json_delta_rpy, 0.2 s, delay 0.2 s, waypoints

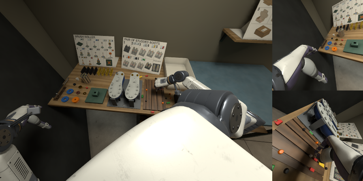R 337 -467 73, 18 -18 -97, 70 71 0, 0, tips 15 40 124, 18 51 126, 7 43 68, -10 41 60, -21 40 54. L 497 197 253, 18 -9 -98, -98 -8 -18, 96, tips 15 12 123, 21 -106 124, 4 -106 125, -13 -107 122, -28 -104 102. Base. Head -40 54. Camera 106 -46 671, 45 -37 -81, -64 -77 0

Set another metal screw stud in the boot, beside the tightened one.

{"right": {"position": {"x": 12.0, "y": -7.2, "z": 1.2}, "rotation": {"roll": 9.4, "pitch": 9.6, "yaw": 11.9}, "grip": 0.10, "thumb": {"thumb_x": 0.0, "thumb_y": -12.3, "thumb_z": 0.5}, "index": {"index_x": -2.1, "index_y": 15.7, "index_z": 1.0}, "middle": {"middle_x": 0.0, "middle_y": 0.0, "middle_z": 4.7}, "ring": {"ring_x": 0.0, "ring_y": -1.5, "ring_z": 3.3}, "little": {"little_x": -0.2, "little_y": -1.0, "little_z": 4.5}}, "left": {"position": {"x": -0.6, "y": 0.2, "z": 0.4}, "rotation": {"roll": 0.1, "pitch": 0.6, "yaw": -0.1}}, "head": {"pan": 0.7, "tilt": 0.0}}
